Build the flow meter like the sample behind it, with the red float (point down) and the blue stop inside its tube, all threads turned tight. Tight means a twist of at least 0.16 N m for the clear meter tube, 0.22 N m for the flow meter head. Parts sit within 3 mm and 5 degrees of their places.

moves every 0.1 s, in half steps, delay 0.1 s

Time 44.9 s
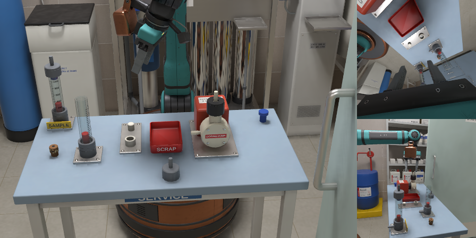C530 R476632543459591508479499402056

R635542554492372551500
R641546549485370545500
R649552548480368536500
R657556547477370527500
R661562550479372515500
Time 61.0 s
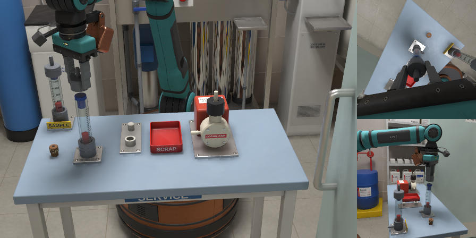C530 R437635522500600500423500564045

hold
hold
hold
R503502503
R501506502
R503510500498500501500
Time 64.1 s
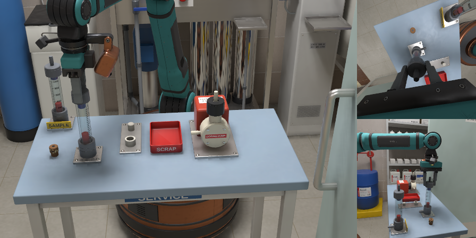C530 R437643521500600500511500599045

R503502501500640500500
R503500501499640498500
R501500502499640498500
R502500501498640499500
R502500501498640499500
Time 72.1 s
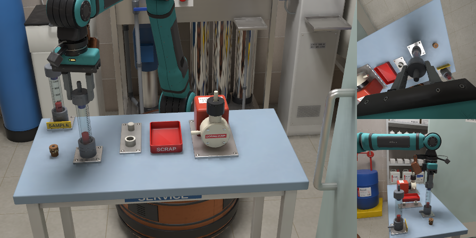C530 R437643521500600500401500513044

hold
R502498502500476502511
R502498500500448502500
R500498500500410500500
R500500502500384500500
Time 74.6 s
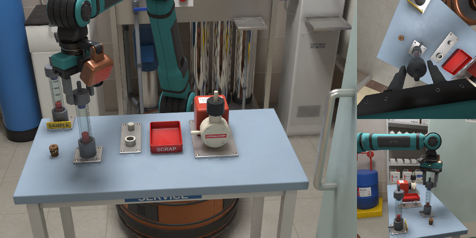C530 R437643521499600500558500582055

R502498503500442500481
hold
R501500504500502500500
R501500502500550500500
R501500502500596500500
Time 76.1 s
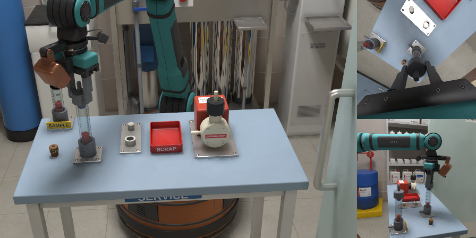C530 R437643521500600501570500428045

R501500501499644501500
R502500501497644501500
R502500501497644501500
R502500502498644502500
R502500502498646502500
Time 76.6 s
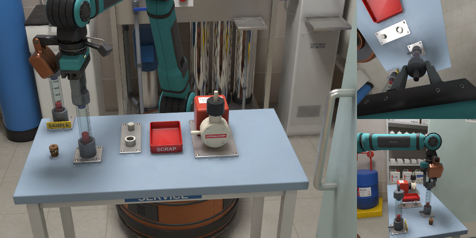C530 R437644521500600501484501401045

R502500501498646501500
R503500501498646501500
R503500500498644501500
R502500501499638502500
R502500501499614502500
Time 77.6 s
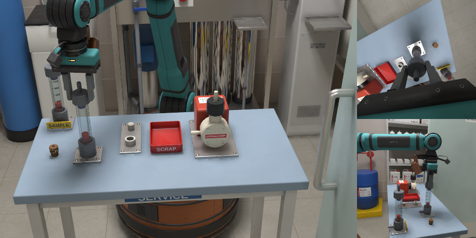C530 R437644521501600500401500513045

hold
R502500504500500500500
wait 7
R500500502498476502510
R500498500498448502500
R500498500498410502500
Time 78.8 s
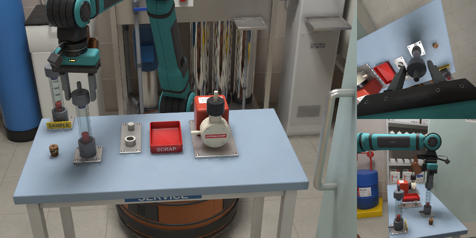C530 R437644521500600500400500507055

R502498502500384502500
R502500502502366500500
R501500502502358501500
R501500503500356500500
R502500504500356500500
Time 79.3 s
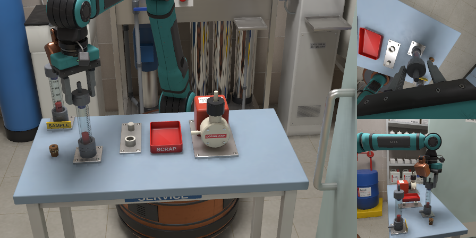C530 R437644521500600500430500429055

R502498503500356500500
R502498504500356500500
R502500501500356500500
R502500504500356500500
R502500502500356502500
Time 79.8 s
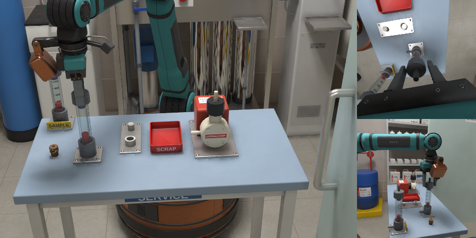C530 R437644521500600500526500403055

R501500503499356502500
R501498503500356500500
R501498504500356500500
R502500503500356500500
R501500504500356500500
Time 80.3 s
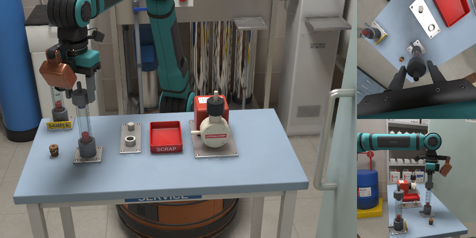C530 R437644521499600500596501473055

R500500502500356500500
R500500502500356500500
R501500502500358500500
R503500504502364501500
R502498504502378501500
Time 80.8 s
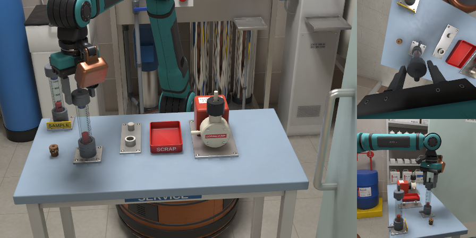C530 R437644521499600499572501569055

R503498503500408500500
R501498502500442500481
hold
R501500502500502500500
R501500502500550500500
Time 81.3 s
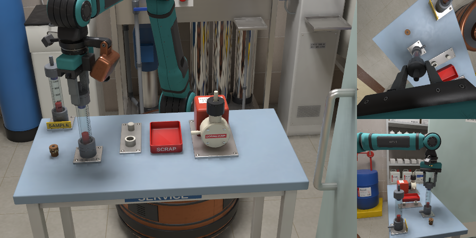C530 R437643521499600499528501596045

R501500502500596500500
R501500502500630500500
R501500502500642500500
R501500502499646498500
R502500501498646499500
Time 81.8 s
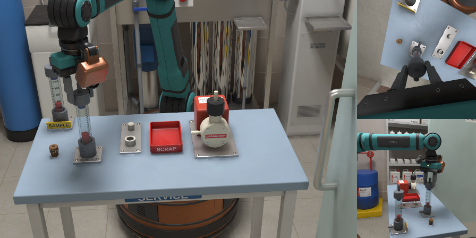C530 R437644521499600500584501554044

R502500501498646499500
R501500502498646499500
R502500502498646500500
R502500502498646500500
R501500502498646501500
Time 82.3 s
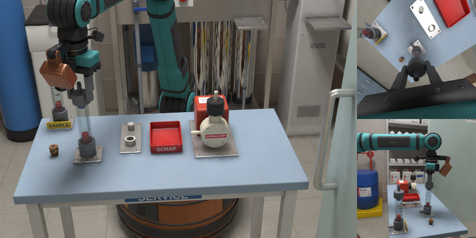C530 R437644521500600501584501445044

R501500502497644499500
R501500501497644500500
R502500501497644501500
R502500501497644501500
R502500502498644502500
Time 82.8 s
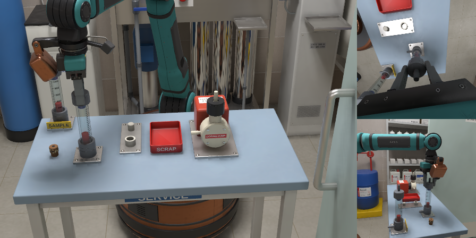C530 R437644521500600501506501400044

R500500502498644502500
R500500502498642500500
R501500502498632501500
R501500502498616501500
R502500501499594502500
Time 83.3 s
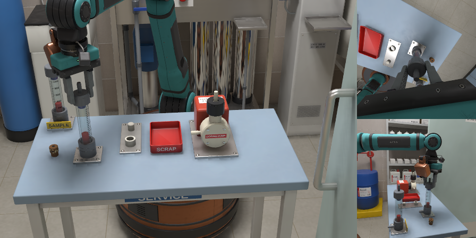C530 R437644521500600501419501441044

R502500501499570502500
R501500503497542501500
hold
R501500502498508501500
R501500502500504502500
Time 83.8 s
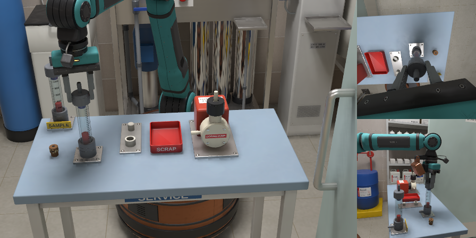C530 R437644521500600500403500476044

hold
R501500502500502502515
hold
hold
hold
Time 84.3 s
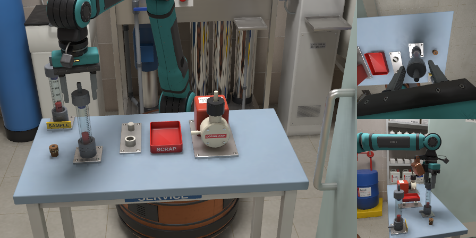C530 R437644521500600500403500477059

hold
hold
R501482502500500500520
R501462502
R501430502
R501408502
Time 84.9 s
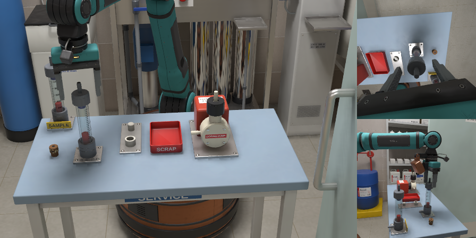C530 R437640521500600500403499477079

R501398502
R501400502
R501420504
R503444505
R501470502
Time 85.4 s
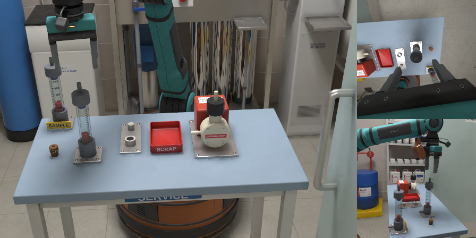C530 R437620521500600500403499477079

hold
R501496502
hold
hold
hold
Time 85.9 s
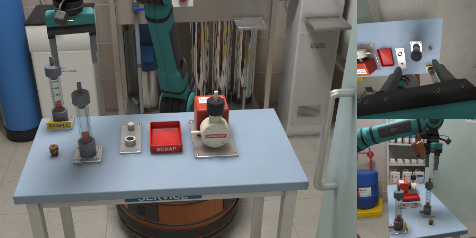C530 R437619521500600500403500477079

hold
hold
hold
hold
hold
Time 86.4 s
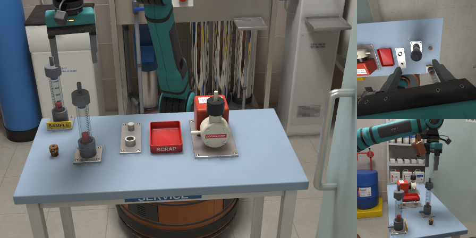C530 R437619521500600500403500477079

done
